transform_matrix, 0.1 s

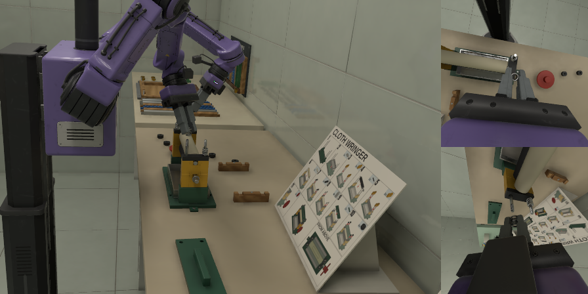R 325 -65 235, 27 -45 -85, 87 50 1, 15. L 376 188 236, -52 0 -85, 0 100 0, 15. Base. Camera 146 -1285 605, 21 92 -32, 98 -19 8
right matrix: -0.425 0.865 0.266 0.325 0.740 0.501 -0.448 -0.065 -0.521 0.007 -0.853 0.235; gripper: 0.015
left matrix: -0.853 0.000 -0.522 0.376 0.002 1.000 -0.002 0.188 0.522 -0.003 -0.853 0.236; gripper: 0.015
base: 0.000 0.000 0.000

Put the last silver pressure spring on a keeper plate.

right matrix: -0.424 0.866 0.266 0.325 0.740 0.501 -0.449 -0.064 -0.522 0.006 -0.853 0.235; gripper: 0.000
left matrix: -0.852 -0.001 -0.524 0.376 0.003 1.000 -0.006 0.186 0.524 -0.007 -0.852 0.235; gripper: 0.000
